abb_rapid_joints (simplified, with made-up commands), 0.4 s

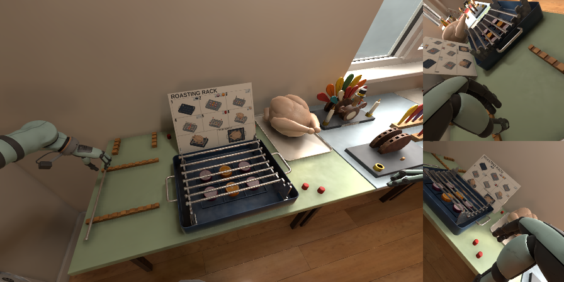R joints 16 67 10 105 124 -93 9, 440 -366 253, -5 19 -98, 77 64 9, 80, tips 12 -7 104, 17 85 105, 3 85 106. L joints 12 90 -25 75 148 -71 -59, 397 554 132, -4 7 -100, -61 79 8, 18, tips 13 -24 105, 18 -54 105, 4 -54 105. Torso joints 257. Base. Head 16 37. Camera 133 24 629, 70 22 -68, 27 -96 -3
T_ROB_R: MoveAbsJ [16.3,67.3,10.3,104.7,124.1,-93.3,9.2], v10, fine, tool0;
T_ROB_R: g_MoveTo 79.6;
T_ROB_R: Set_thumb [12.5,-6.9,104.3];
T_ROB_R: Set_index [17.4,85.5,105.4];
T_ROB_R: Set_middle [3.1,85.2,105.7];
T_ROB_L: MoveAbsJ [12.3,90.4,-24.6,75.2,148.4,-70.8,-59.3], v10, fine, tool0;
T_ROB_L: g_MoveTo 17.6;
T_ROB_L: Set_thumb [12.7,-24.0,104.9];
T_ROB_L: Set_index [18.2,-54.3,104.7];
T_ROB_L: Set_middle [3.9,-54.2,105.3];
Set_torso [256.8];
Set_base [0.0,0.0,0.0];
Set_head [15.8,36.8];

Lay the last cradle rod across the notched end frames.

T_ROB_R: MoveAbsJ [16.4,67.1,10.2,104.5,124.0,-93.4,9.1], v10, fine, tool0;
T_ROB_R: g_MoveTo 79.8;
T_ROB_R: Set_thumb [12.5,-7.1,104.8];
T_ROB_R: Set_middle [3.2,85.4,105.7];
T_ROB_L: MoveAbsJ [7.7,79.7,-18.8,63.6,145.3,-81.2,-71.5], v300, fine, tool0;
T_ROB_L: g_MoveTo 17.5;
T_ROB_L: Set_thumb [12.7,-24.1,104.9];
T_ROB_L: Set_index [18.1,-53.8,104.2];
T_ROB_L: Set_middle [4.0,-54.1,105.4];
Set_base [-0.2,-0.1,0.0];
